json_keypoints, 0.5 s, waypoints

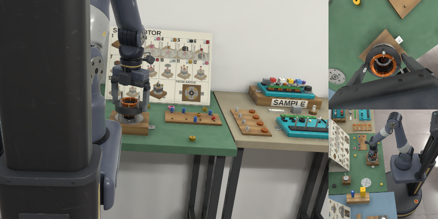R 333 -122 81, 1 0 -100, -49 -87 0, 102. Base. Camera -681 -148 491, 92 -8 -38, -6 -100 7
{"arm": {"points": [332.9, -121.7, 201.0, 363.0, -68.8, 81.1, 304.0, -175.0, 81.0]}, "base": [0.0, 0.0, 0.000]}

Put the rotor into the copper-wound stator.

{"arm": {"points": [367.1, -92.5, 278.0, 386.4, -57.1, 157.9, 347.4, -128.7, 158.2]}}
